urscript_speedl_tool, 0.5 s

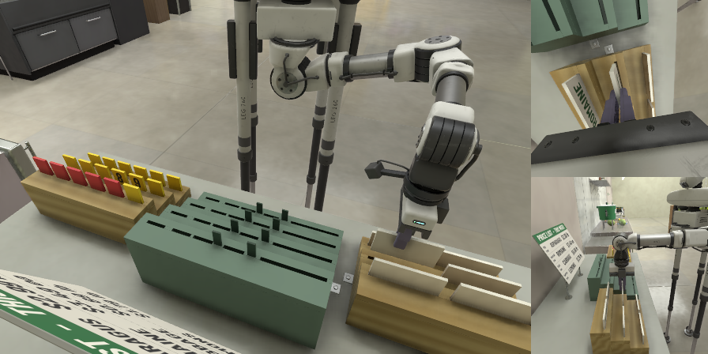R 266 472 384, 0 100 0, 35 0 94, 5. Base. Camera 623, 1 64 77, 100 -1 0

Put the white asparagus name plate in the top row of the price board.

speedl(in_tool([0.135, -0.096, -0.142, 0.00, 0.00, 0.00]), a=5)
rq_move(255)
set_base([0.000, 0.000, 0.000])
